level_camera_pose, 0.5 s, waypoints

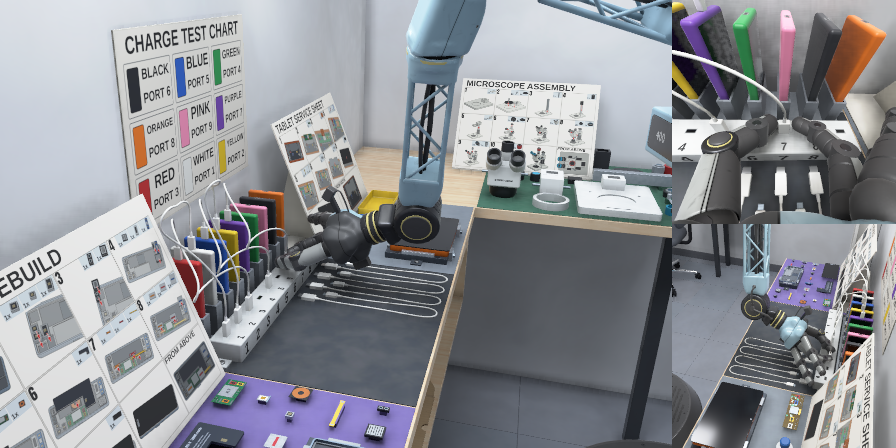R -85 514 1159, -84 44 30, 33 -1 94, 18, tips 0 -21 176, 30 126 155, 0 21 178, -30 126 155. Base. Camera 574, 0 36 93, 100 -1 0
R479628540416544530533499594018t500500500i500500500m500500500r500500500 B500500500

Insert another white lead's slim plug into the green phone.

R493626535416544530533499594018
